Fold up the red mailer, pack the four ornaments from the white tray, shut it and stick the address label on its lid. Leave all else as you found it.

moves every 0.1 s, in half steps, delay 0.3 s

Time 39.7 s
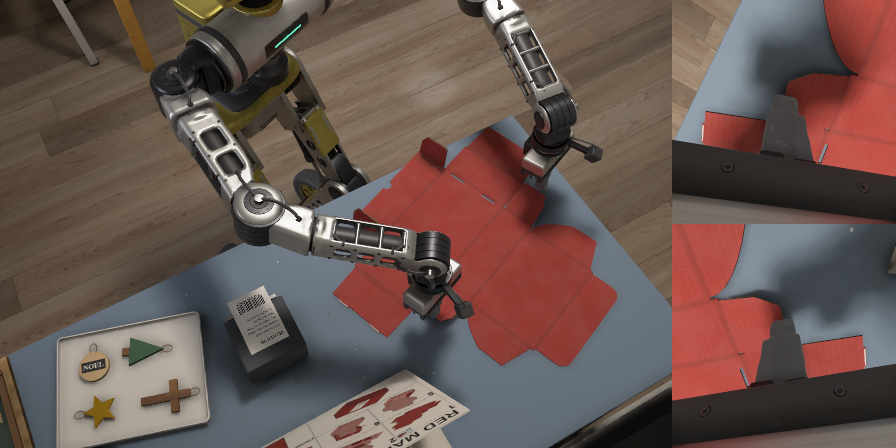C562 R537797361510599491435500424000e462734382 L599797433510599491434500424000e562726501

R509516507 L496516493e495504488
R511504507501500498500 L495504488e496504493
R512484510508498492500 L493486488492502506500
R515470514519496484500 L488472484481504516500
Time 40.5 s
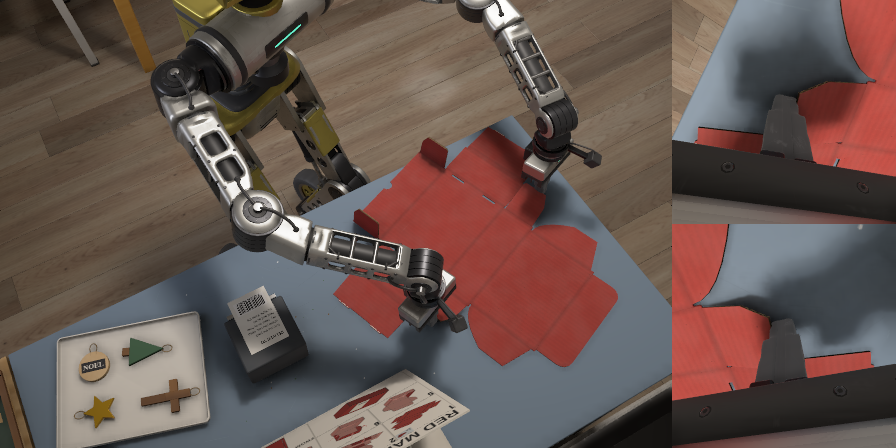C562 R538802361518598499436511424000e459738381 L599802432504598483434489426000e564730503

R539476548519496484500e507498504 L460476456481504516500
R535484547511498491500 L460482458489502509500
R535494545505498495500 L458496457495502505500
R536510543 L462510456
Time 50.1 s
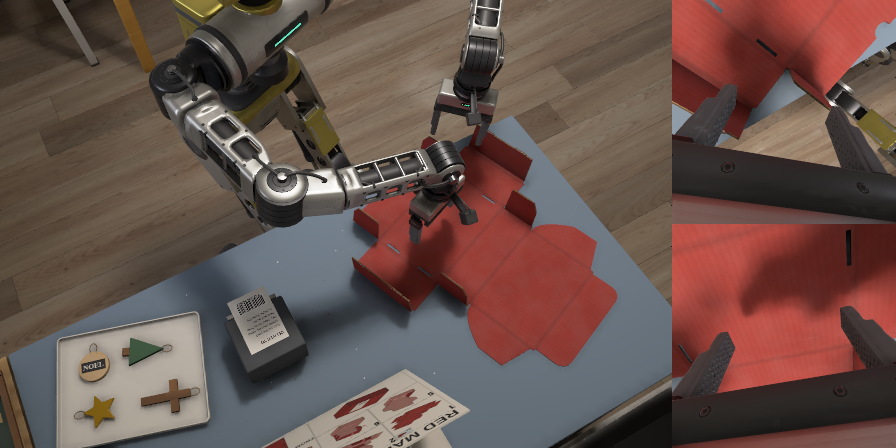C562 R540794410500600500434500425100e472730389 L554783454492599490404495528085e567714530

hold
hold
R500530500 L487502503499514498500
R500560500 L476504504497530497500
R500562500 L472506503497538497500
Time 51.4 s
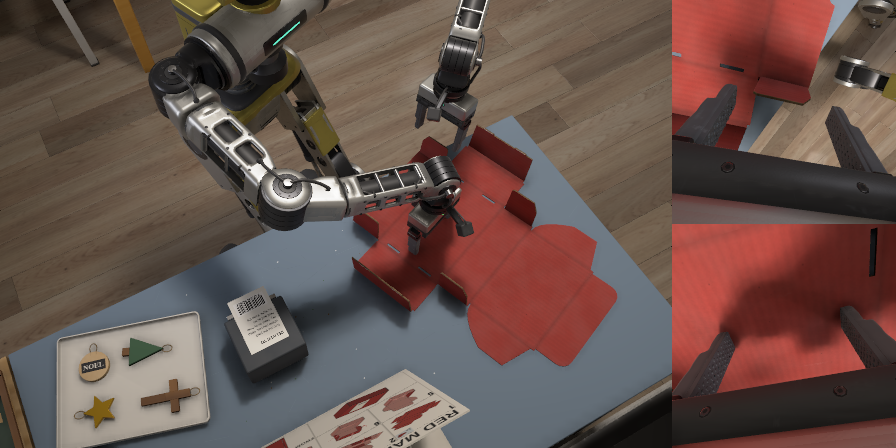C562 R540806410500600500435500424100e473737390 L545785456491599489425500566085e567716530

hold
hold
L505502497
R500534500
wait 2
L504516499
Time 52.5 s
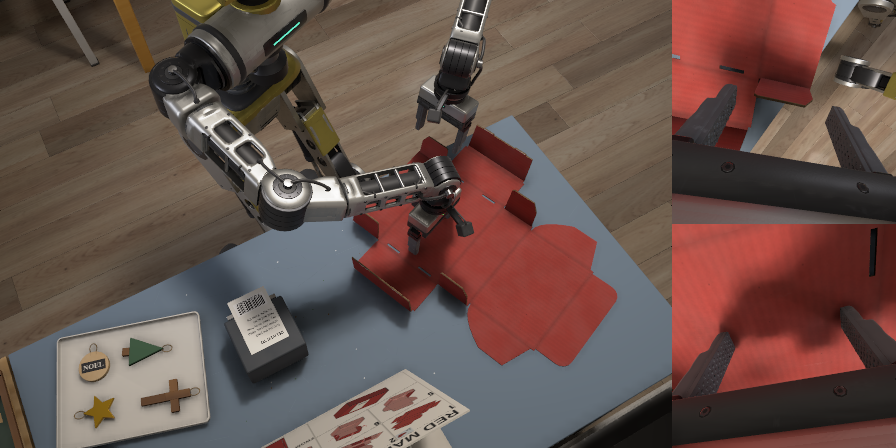C562 R540806410500600500435500424100e473737390 L545787456491599489424500565085e567716530

L505536497
L511522491
L516508486
L516496486
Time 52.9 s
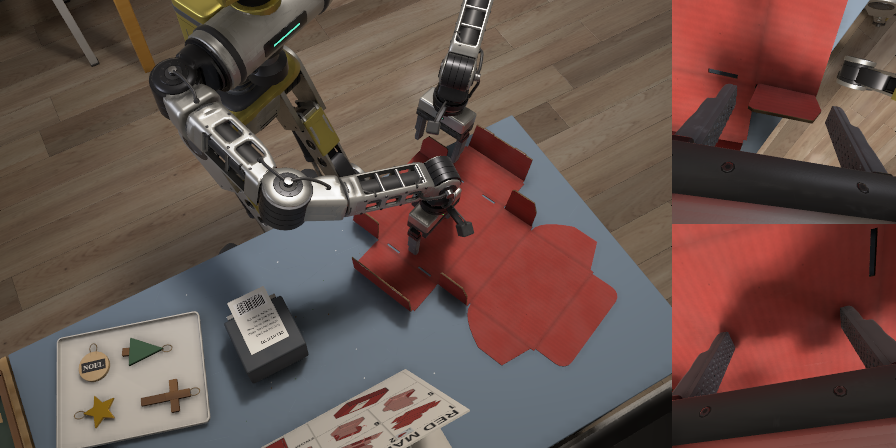C562 R540806410500600500435500424100e473736390 L546796456491599489424500565085e568720528

L513488489
L518482486
L522478481
L530476475
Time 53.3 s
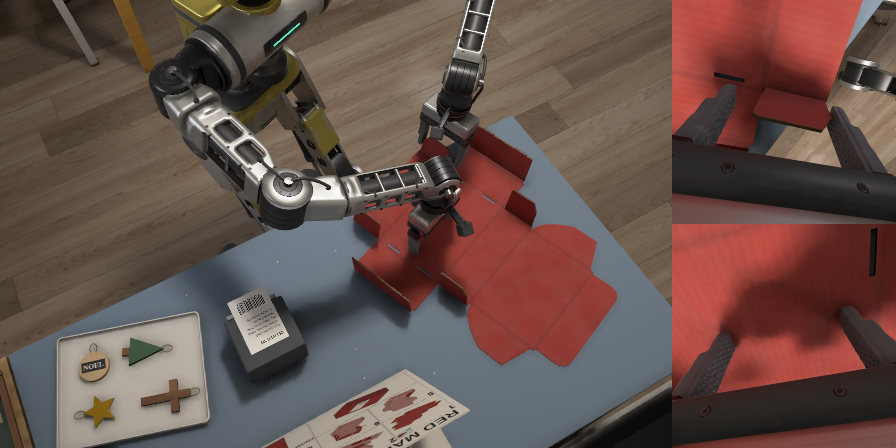C562 R540806410500600500434500424100e473736390 L547797454490599490424499565085e568721527

R498534499 L535478470
L538482467499500498500
L541488466
L543494466e496494476
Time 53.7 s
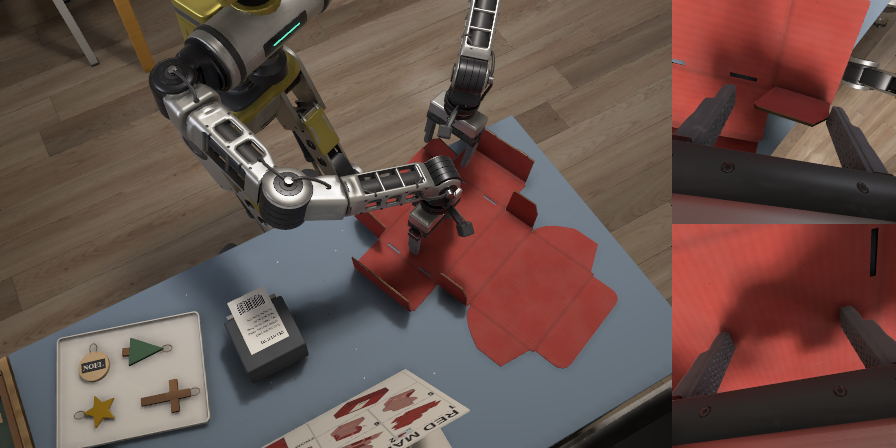C562 R541806410501600499434500425100e473736391 L551792451490599490424499565086e568720525

L543502466
L543510464
L543518466
L540526468
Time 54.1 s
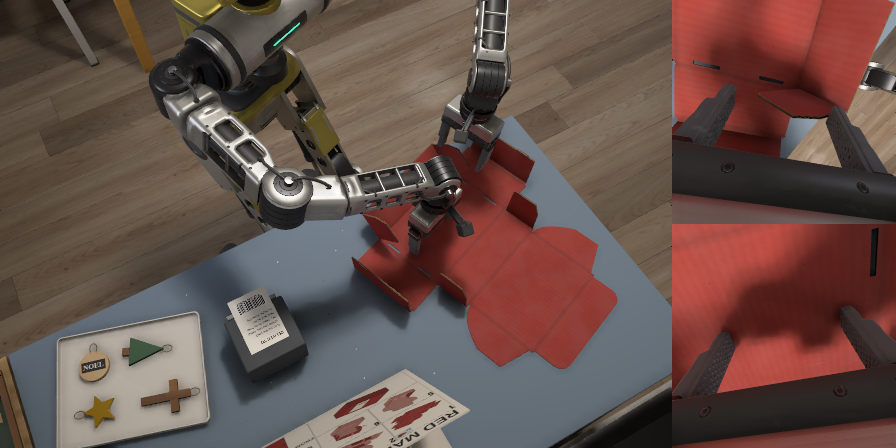C562 R541806410501600499434500425100e473736391 L558788445490599490425498566086e567719521

L537530473
L526528482
hold
L504502499
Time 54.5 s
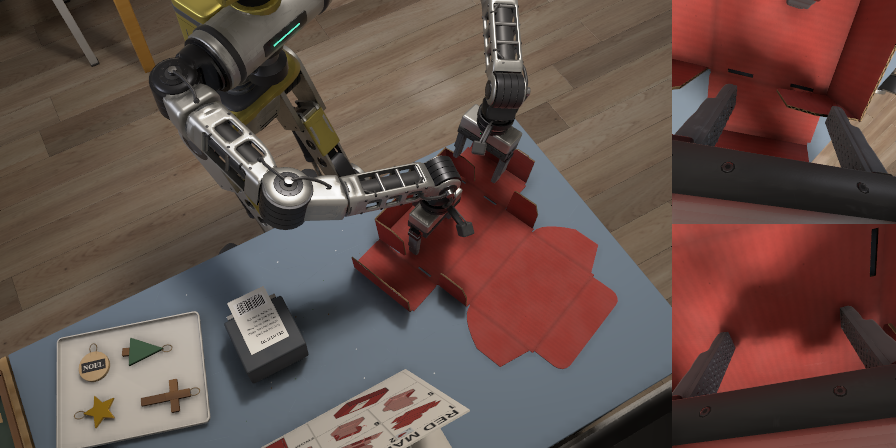C562 R541806410501600499434500425100e473736391 L566789438490599490424499565084e566721513

L504482499499502498526
L518464486499500498500e495478495
L536456468499500498500e490480475
L558472448497500495500e485496450
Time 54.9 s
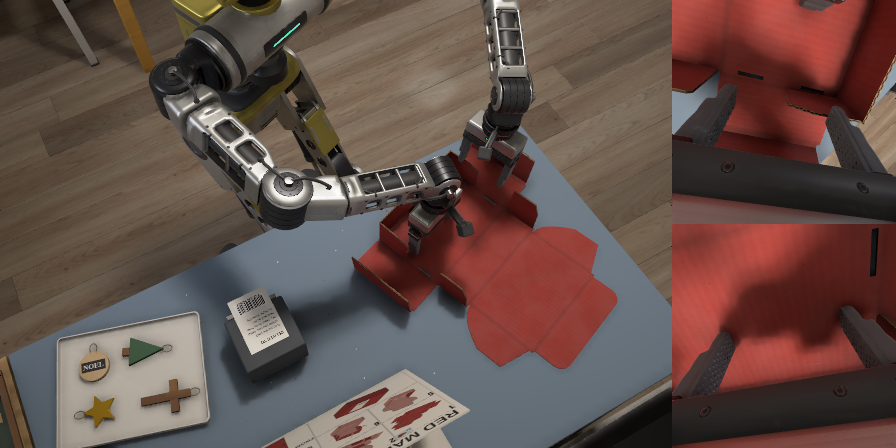C562 R541806410501600499434500425100e473736391 L567789437490599490424499566085e566722513

L572500435495500495500e479518434
L566540441492498492500e482530439
L550568456491498489500
L529576477492498490500
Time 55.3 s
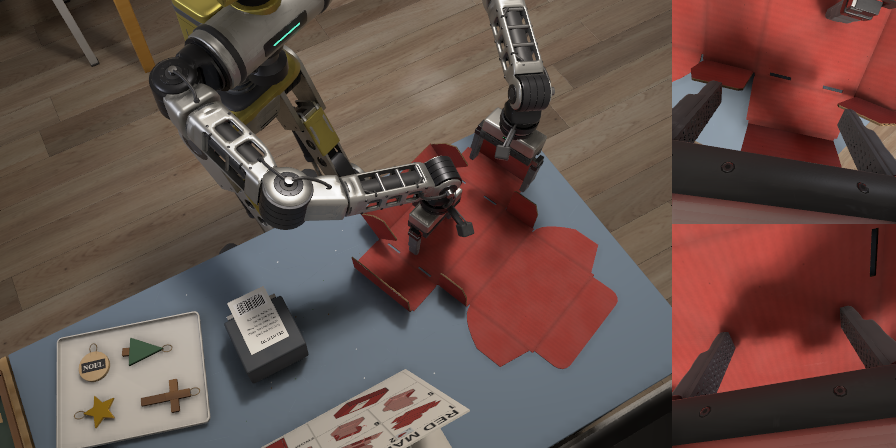C562 R541806410501600499434500425100e473736391 L576782429492599488424502565110e564719507

L511568491494498492500
L492544506
L481518516
L480502519
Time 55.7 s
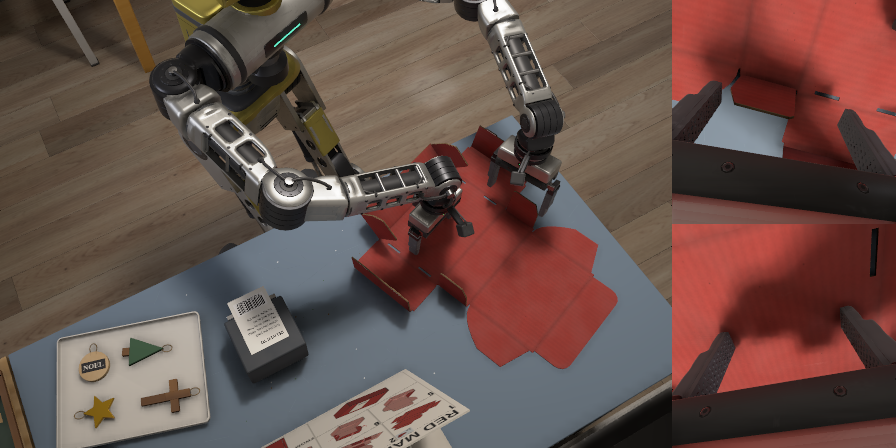C562 R541806410500600499434500425100e473736391 L584795422499598482424511564110e561728498

L481498517507502506500
L478492519511502511500
L473488522513502514500
L467484528513504514500
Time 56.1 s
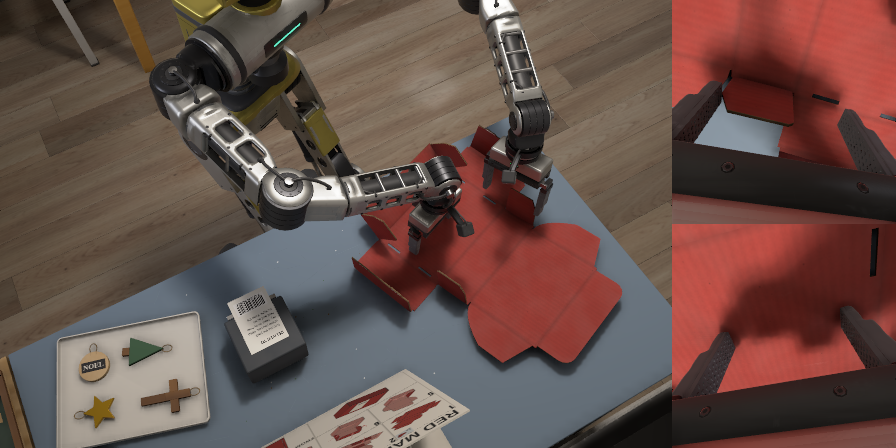C562 R540806410500600500434500425100e473736390 L582795424502598480424515563110e563727503

L464484532514504516500
L461486535517504519500e501486504
L461490535521504522500
L461494535522504525500
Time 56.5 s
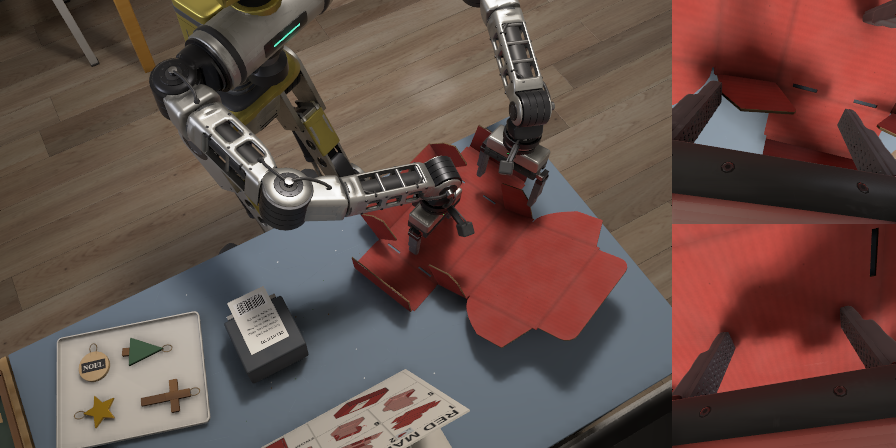C562 R540806410500600500434500425100e473736391 L578790428496599485424507565110e564724505

L461500535522504525500
L463508535519504522500
L466516534514502516500
L466526532511502511500
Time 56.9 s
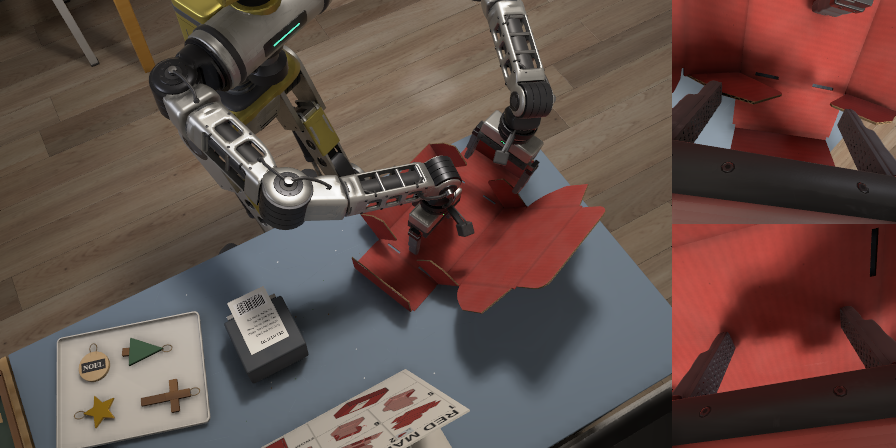C562 R540806410500600499434500425100e473736391 L569785435481598497426488567110e564722506

L469530529
L480526519e503502511
hold
L499514504
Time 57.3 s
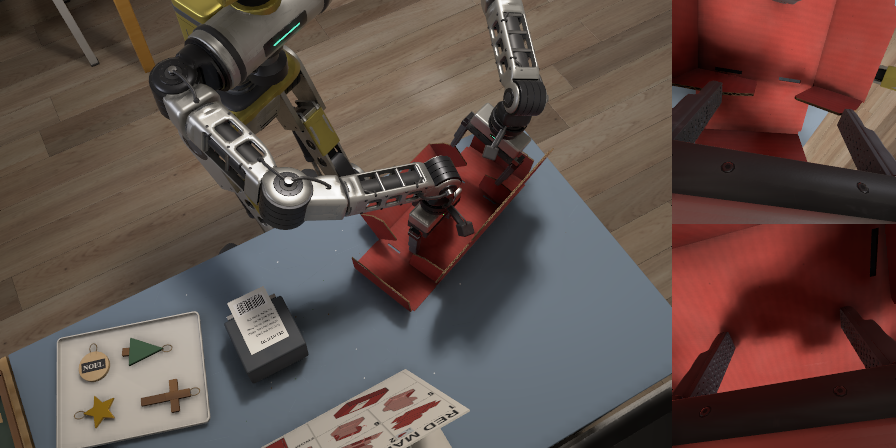C562 R540806410501600499434500425100e473736391 L562787441476597503428480567109e565723510

hold
L499516504505500504500
L501520502501498498500
L504524499497498495500
L509522496
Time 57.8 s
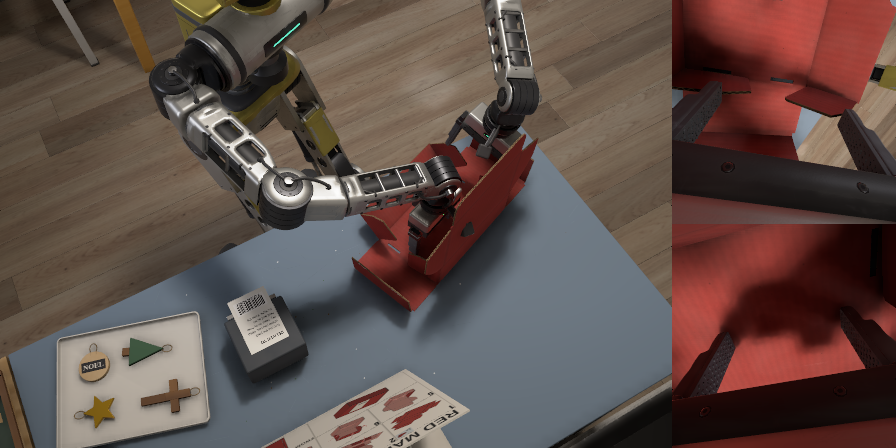C562 R540806410501600499434500425100e473736391 L562787442476597502428481567110e565722511

L513524491504500501491
L513526489
L515528490502500501485
L513528489499500498500
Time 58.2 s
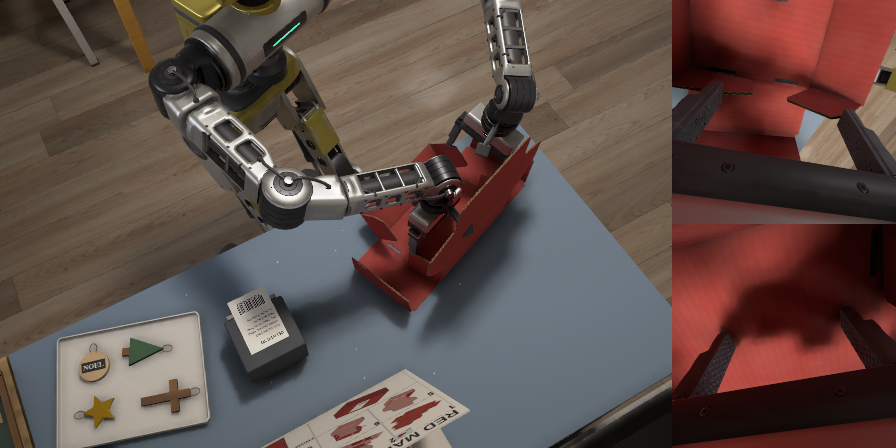C562 R540806410501600499434500425100e473736391 L562787441479598500427484567108e566722512

L511530491497500495489
L513532491497500495500
L510530492496500493490
L513532491492498490500
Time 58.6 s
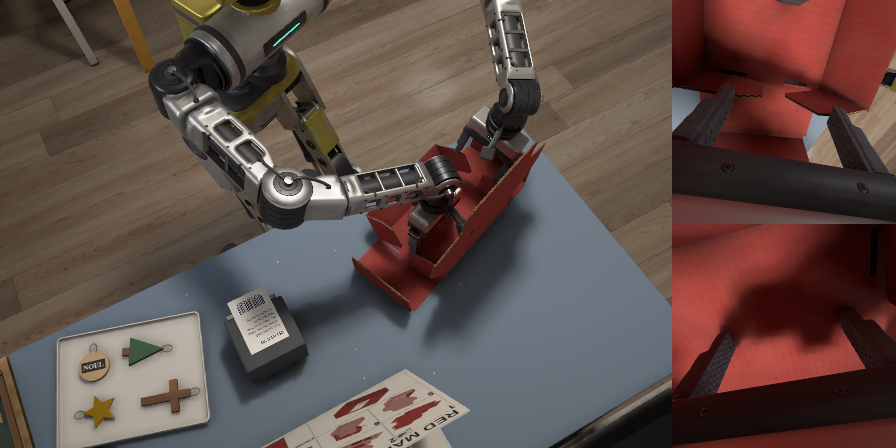C562 R540806410501600499434500425100e473736391 L565788439480598498427487567076e565722510

L510530492489498487492
L512534493486496482500
R498530499 L510532494485496479487e505494526
R498508499 L505532497491498487500e503496513
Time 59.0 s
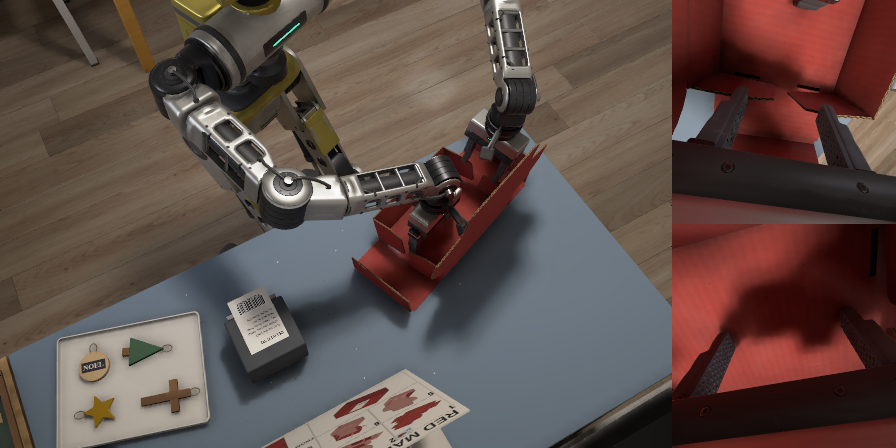C562 R540806410501600499434500425100e473736391 L567789437488599491425497566056e566722512

R498480499
R498440499502500499500 L501524502502500501500
R501408496
R494404490502500499500
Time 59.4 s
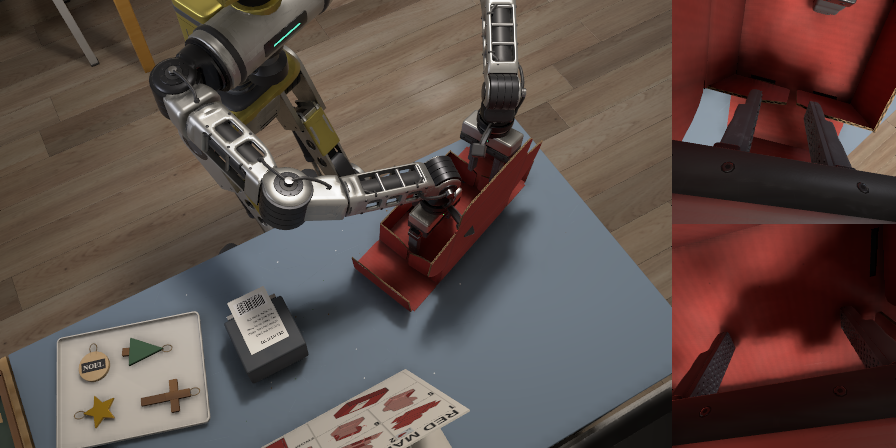C562 R540806410500600500434500424100e473736391 L568790436499598482424511565041e566720516

R485414479502500499510
R467444456e455466469
R450474432502500501500e438480460
R441492421504500501500e429494457
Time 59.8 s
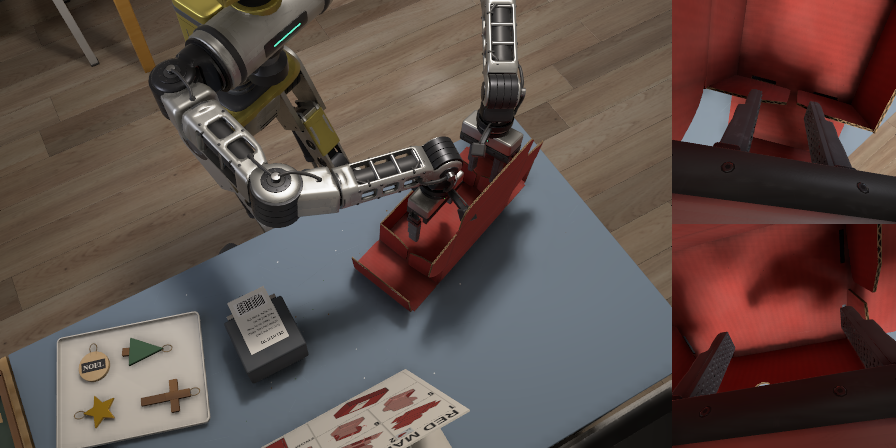C562 R538785408502600501434502425100e468727387 L568790436499598481424511565041e566720516

R440502423e428504461
R450526434502500499500e436512470
R461554448
R479566471
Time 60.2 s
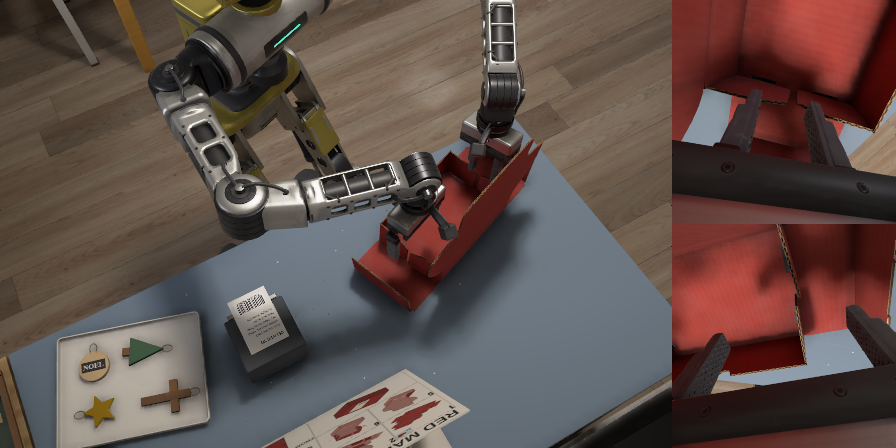C562 R526781393503600503434504425110e454724378 L568790436499598481424511565041e567720516

R494560490
R502538499
hold
hold
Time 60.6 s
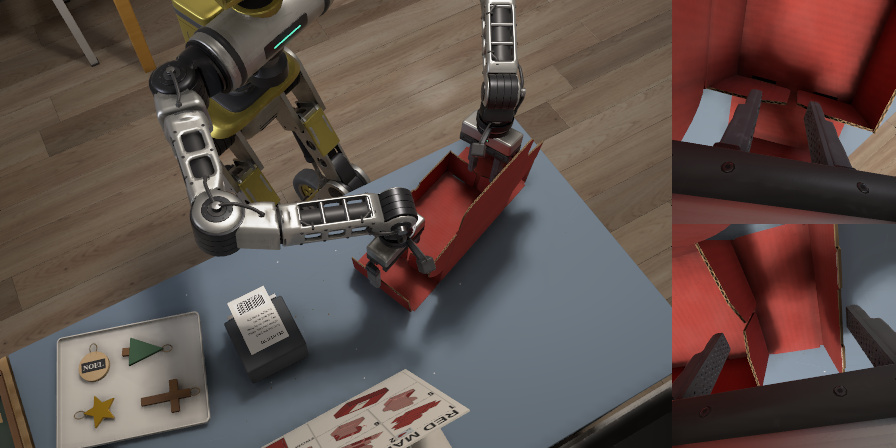C562 R520792386503600504434505425110e448728375 L568790436499598481424511565041e566721516

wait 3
R502504499
hold
R502504499
hold
hold
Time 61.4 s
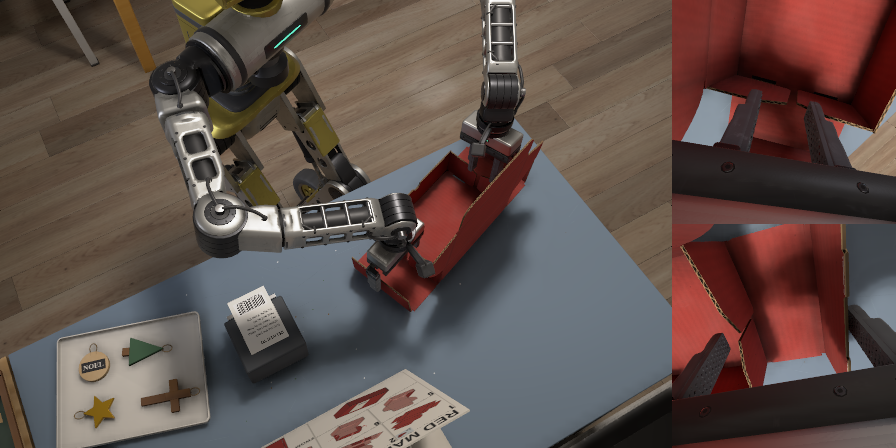C562 R521795386503600503434505425110e448730375 L568790436499598481424511565041e566721516

R507526504
R512550508
R514554508
R511542507
R510528509
R509514507
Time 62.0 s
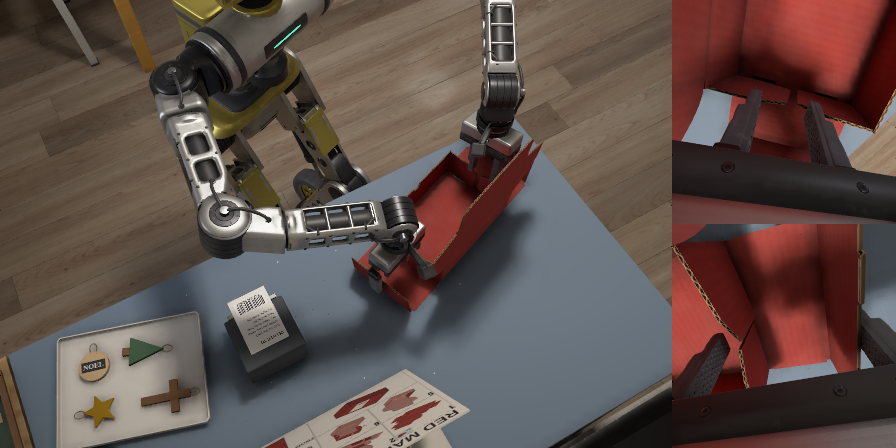C562 R522800387503600503434505425110e450733376 L568790436499598481424511565041e566721516

R507500504
R507492504502500499500
R507480506
R509472507
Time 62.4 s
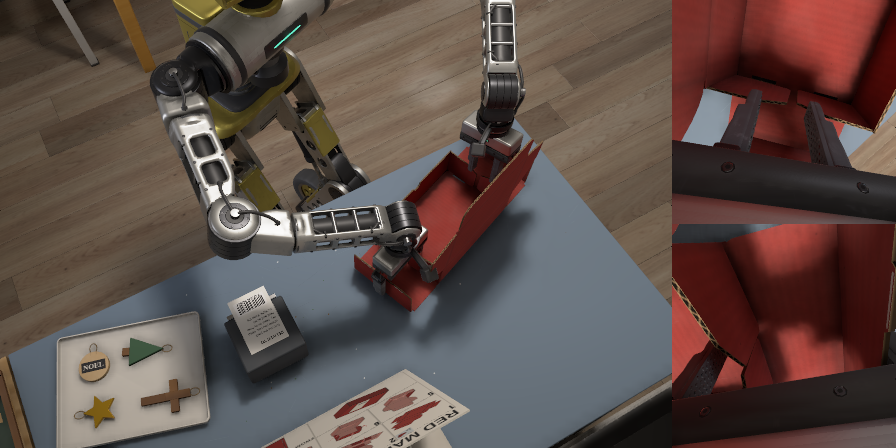C562 R523806388503600503434504425110e452736377 L568790436499598481425511565041e566721516

R511466511499500496500
R515464514496500493500
R519462520496498493500e502476501
R524462525496498491500e506474502 Le500508494
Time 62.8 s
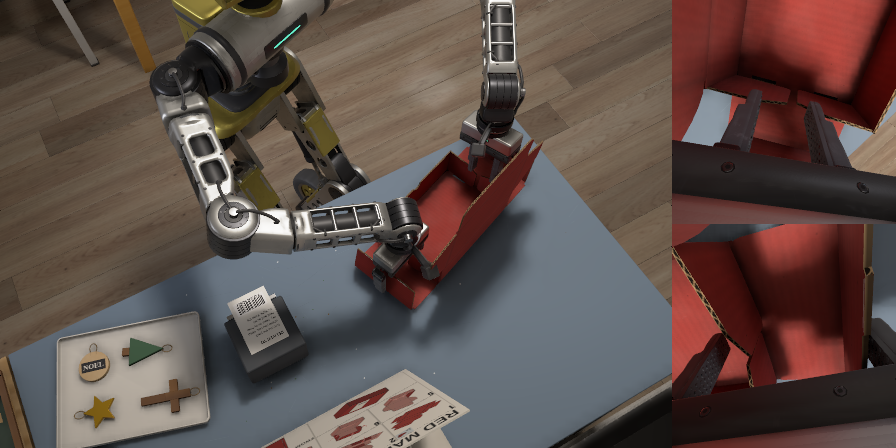C562 R524802389503600503434504425110e452735377 L568790436499598481424511565041e566721516

R527462530502498484500
R530464533510498478500
R532468536515496475500
R533474538518496472500
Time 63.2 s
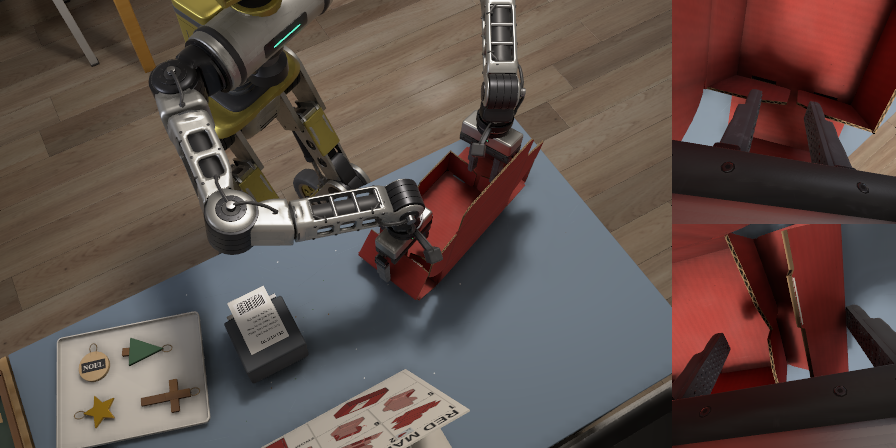C562 R526794392508600499434504425110e452730377 L568790436499598481424511565041e566720516

R533482538521494470500
R528490535523494469500
R511504513526492468500
R494516492524492467478
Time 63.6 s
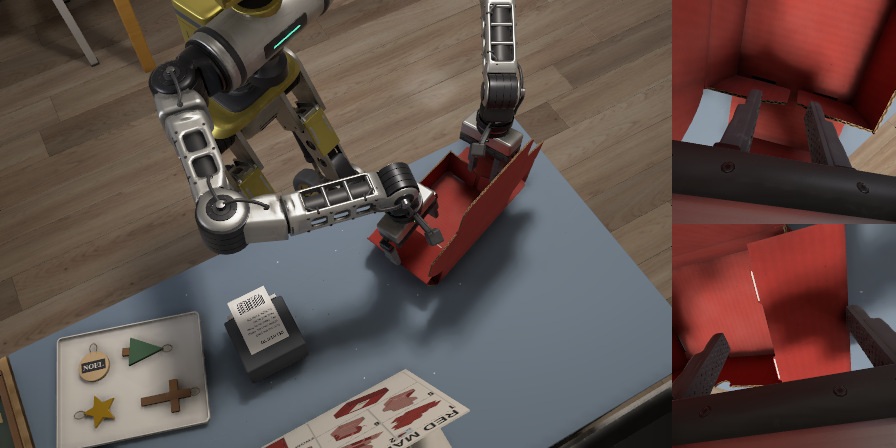C562 R531785398523597506437519425110e449729376 L568790436499598481424512564041e566721516

R489528480516494473500 L501524504505500504500
R494532484505496481475 L501524504507500506500
R499542487489502495500
R505546491477506508491e518494503
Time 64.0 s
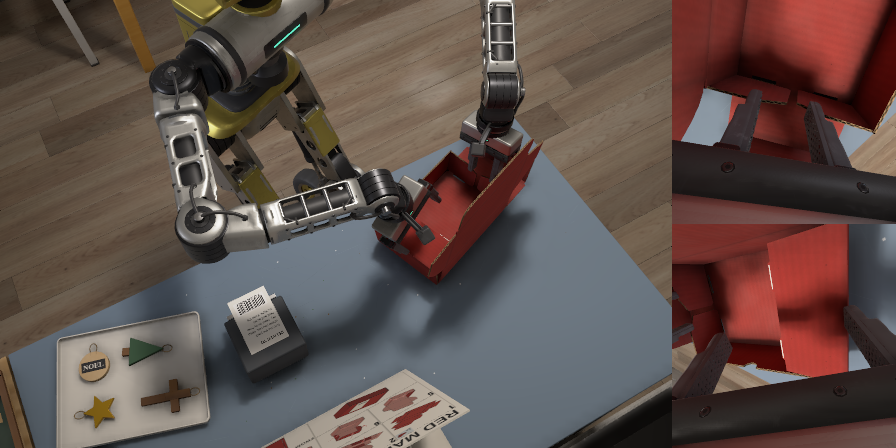C562 R533781401542588519447542426091e440733373 L568790436499598481424512564041e566721516

R507558491471508515500e540488507
R505564489469510516497e547494509
R504574487470512519500
R502582484472514519494
